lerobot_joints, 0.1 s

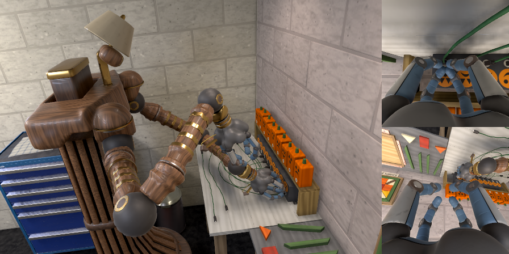R joints 79 91 -59 130 95 -92 -7, 570 -353 411, 42 11 -90, 44 84 31, 35, tips 0 -28 179, 27 0 178, 0 27 178, -27 0 178. L joints 9 52 -81 90 2 -80 29, 800 -153 45, 79 -4 -61, -40 72 -57, 4, tips 0 16 175, 18 -4 177, 3 -7 171, -9 3 171. Torso joints 310. Base. Camera 364 -1204 986, 2 90 -44, 99 -7 -10
{"right_j1.pos": 78.7, "right_j2.pos": 91.3, "right_j3.pos": -59.3, "right_j4.pos": 130.1, "right_j5.pos": 94.8, "right_j6.pos": -91.8, "right_j7.pos": -6.9, "right_grip.pos": 18, "right_thumb_x.pos": 0.0, "right_thumb_y.pos": -27.6, "right_thumb_z.pos": 178.7, "right_index_x.pos": 26.9, "right_index_y.pos": -0.1, "right_index_z.pos": 178.4, "right_middle_x.pos": 0.0, "right_middle_y.pos": 27.0, "right_middle_z.pos": 178.5, "right_ring_x.pos": -26.8, "right_ring_y.pos": -0.1, "right_ring_z.pos": 178.4, "left_j1.pos": 8.5, "left_j2.pos": 52.1, "left_j3.pos": -81.0, "left_j4.pos": 89.6, "left_j5.pos": 1.7, "left_j6.pos": -80.4, "left_j7.pos": 29.4, "left_grip.pos": 2, "left_thumb_x.pos": 0.0, "left_thumb_y.pos": 16.5, "left_thumb_z.pos": 175.5, "left_index_x.pos": 18.1, "left_index_y.pos": -4.5, "left_index_z.pos": 176.7, "left_middle_x.pos": 2.8, "left_middle_y.pos": -7.1, "left_middle_z.pos": 171.0, "left_ring_x.pos": -8.6, "left_ring_y.pos": 3.1, "left_ring_z.pos": 171.2, "t1.pos": 309.9, "forward.pos": 0.0, "left.pos": 0.0, "turn_left.pos": 0.0}

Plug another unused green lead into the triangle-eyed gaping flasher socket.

{"right_j1.pos": 78.7, "right_j2.pos": 91.3, "right_j3.pos": -59.4, "right_j4.pos": 130.0, "right_j5.pos": 94.7, "right_j6.pos": -91.8, "right_j7.pos": -6.9, "right_grip.pos": 18, "right_thumb_x.pos": 0.0, "right_thumb_y.pos": -27.5, "right_thumb_z.pos": 178.6, "right_index_x.pos": 27.2, "right_index_y.pos": -0.1, "right_index_z.pos": 178.6, "right_middle_x.pos": 0.0, "right_middle_y.pos": 27.3, "right_middle_z.pos": 178.7, "right_ring_x.pos": -27.2, "right_ring_y.pos": -0.1, "right_ring_z.pos": 178.6, "left_j1.pos": 8.6, "left_j2.pos": 52.1, "left_j3.pos": -81.0, "left_j4.pos": 89.8, "left_j5.pos": 1.7, "left_j6.pos": -80.6, "left_j7.pos": 29.3, "left_grip.pos": 3, "left_thumb_x.pos": 0.0, "left_thumb_y.pos": 18.0, "left_thumb_z.pos": 174.9, "left_index_x.pos": 18.3, "left_index_y.pos": -4.1, "left_index_z.pos": 176.0, "left_middle_x.pos": 2.8, "left_middle_y.pos": -8.7, "left_middle_z.pos": 170.5, "left_ring_x.pos": -9.1, "left_ring_y.pos": 3.0, "left_ring_z.pos": 170.9, "t1.pos": 309.9, "forward.pos": 0.0, "left.pos": 0.0, "turn_left.pos": 0.0}
